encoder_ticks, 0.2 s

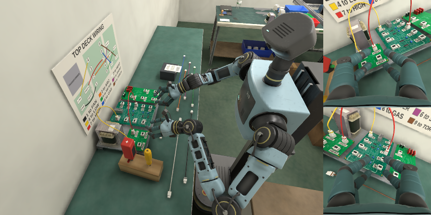R joints 32 31 -46 129 8 -81 120, 524 -69 137, 83 20 -52, 36 -91 22, 26, tips 18 -21 131, 19 21 131, -19 21 131, -19 -21 131. L joints 29 46 -43 134 12 -71 125, 520 123 130, 84 -21 -49, -36 -91 -22, 26, tips 19 21 131, 19 -21 131, -19 -21 131, -19 21 131. Torso joints 663. Base. Camera 379 620 822, 12 -67 -73, -98 -18 0
2417,2396,1524,3516,2134,1129,3417,26,18,-21,131,19,21,131,-19,21,131,-19,-21,131,2376,2571,1557,3573,2188,1245,3469,26,19,21,131,19,-21,131,-19,-21,131,-19,21,131,663,0,0,2048

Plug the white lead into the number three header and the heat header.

2511,2390,1545,3502,2381,1014,3250,26,18,-21,131,19,20,131,-19,21,131,-19,-21,132,2452,2655,1582,3593,2473,1208,3281,26,19,21,131,19,-21,131,-19,-21,131,-19,20,131,663,0,0,2048
